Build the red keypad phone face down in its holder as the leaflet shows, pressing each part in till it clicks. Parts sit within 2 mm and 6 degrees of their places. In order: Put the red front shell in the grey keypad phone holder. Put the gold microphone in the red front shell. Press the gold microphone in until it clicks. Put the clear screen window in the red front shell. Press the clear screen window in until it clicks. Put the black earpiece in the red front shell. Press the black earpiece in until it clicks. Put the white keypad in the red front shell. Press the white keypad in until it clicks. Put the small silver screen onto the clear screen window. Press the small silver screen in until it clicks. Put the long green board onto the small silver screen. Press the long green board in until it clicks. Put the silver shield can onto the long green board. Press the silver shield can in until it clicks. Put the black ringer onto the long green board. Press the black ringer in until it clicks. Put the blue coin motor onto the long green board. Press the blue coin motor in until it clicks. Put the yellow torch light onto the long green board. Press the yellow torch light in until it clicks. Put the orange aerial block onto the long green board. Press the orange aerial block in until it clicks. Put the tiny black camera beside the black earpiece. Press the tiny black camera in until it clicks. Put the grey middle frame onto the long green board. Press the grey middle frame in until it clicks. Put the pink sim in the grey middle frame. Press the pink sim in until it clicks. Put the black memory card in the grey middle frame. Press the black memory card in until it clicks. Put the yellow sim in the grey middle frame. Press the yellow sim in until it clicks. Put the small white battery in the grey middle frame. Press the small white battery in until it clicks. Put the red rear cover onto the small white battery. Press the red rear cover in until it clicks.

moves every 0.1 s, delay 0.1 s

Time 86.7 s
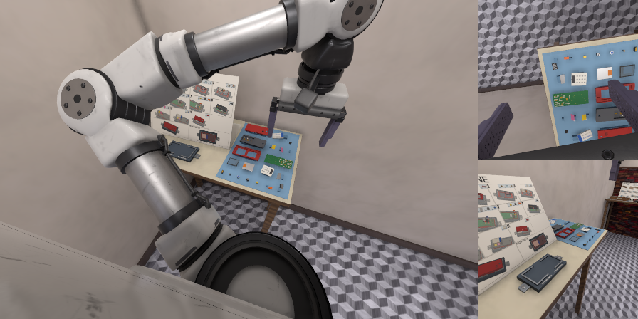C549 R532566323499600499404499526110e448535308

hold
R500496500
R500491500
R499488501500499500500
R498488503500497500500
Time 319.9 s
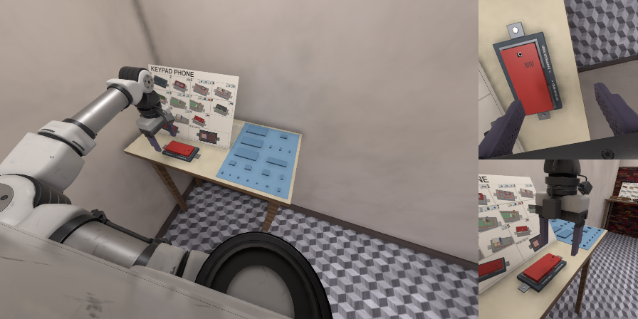C549 R429608363499600499465499406080e419556274

hold
hold
hold
hold
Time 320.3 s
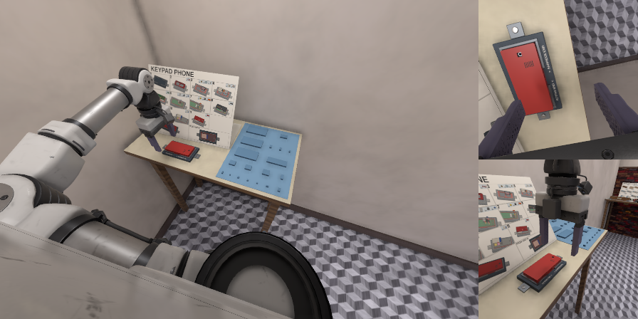C549 R429608363499600499465499406080e419556274

hold
hold
hold
hold
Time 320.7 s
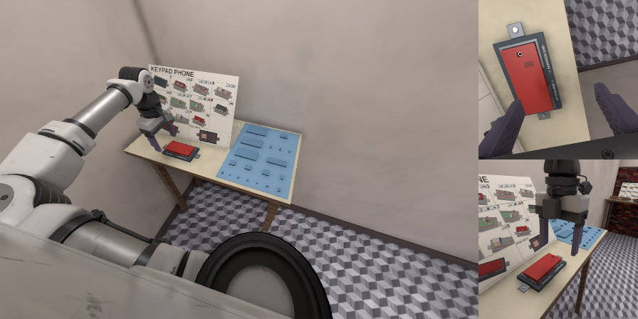C549 R429608363499600499465499406080e419556274

done
